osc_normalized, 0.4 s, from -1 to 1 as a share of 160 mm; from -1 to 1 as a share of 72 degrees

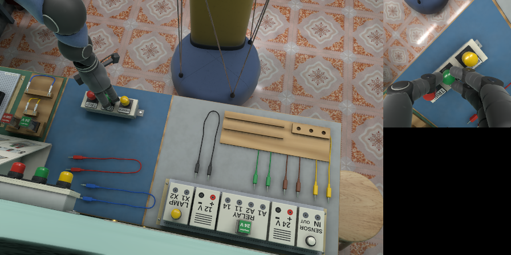R 607 -350 87, 0 -1 -100, 79 61 -1, 13, tips 0 -19 176, 15 14 177, -15 19 177. Base. Camera 1008 -27 949, -34 -5 -94, -9 100 -2

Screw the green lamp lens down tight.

[0.000, 0.005, -0.003, 0.000, -0.001, -0.294, 1.00, 0.000, 0.000, 0.000, 0.000, 0.018, 0.012, 0.000, -0.013, -0.003, 0.000, 0.000, 0.000]
